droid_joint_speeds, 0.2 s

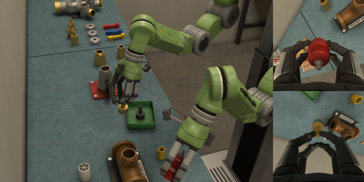R joints -24 6 51 66 137 123 49, 590 22 191, 36 15 -92, -38 93 0, 8, tips 19 -13 146, 18 10 146, -18 6 146, -18 -4 146. L joints 21 0 38 99 132 132 158, 551 374 223, 49 18 -85, -56 -69 -47, 39, tips 19 27 146, 18 -27 146, -18 -27 146, -18 27 146. Torso joints 734. Base. Camera 807 832 869, -26 -75 -61, -95 32 1

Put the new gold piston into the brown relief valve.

[-0.38, 0.62, -0.39, -0.42, 0.08, -0.32, 0.36, 1.00, 0.000, 0.000, 0.000, 0.000, 0.000, 0.000, 0.000, 0.000, 0.000, 0.000, 0.000, 0.000, 0.00, 0.00, 0.00, 0.00, 0.00, 0.00, 0.00, 0.81, 0.000, 0.000, 0.000, 0.000, 0.000, 0.000, 0.000, 0.000, 0.000, 0.000, 0.000, 0.000, 0.000, 0.000, 0.000, 0.00]
